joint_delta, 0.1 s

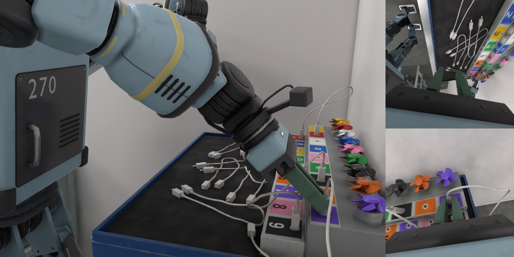R joints 112 31 -124 89 -127 48 -95, 639 -208 84, 70 -4 -71, -5 -100 1, 11. L joints 128 68 -109 127 -68 62 -48, 362 208 205, 17 -48 -86, 94 -17 29, 30. Torso joints 518. Base. Camera 575 -730 310, -22 94 -24, 97 23 0

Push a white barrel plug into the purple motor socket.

R501499500500506504498489 L499501499501500499500500 B500500500
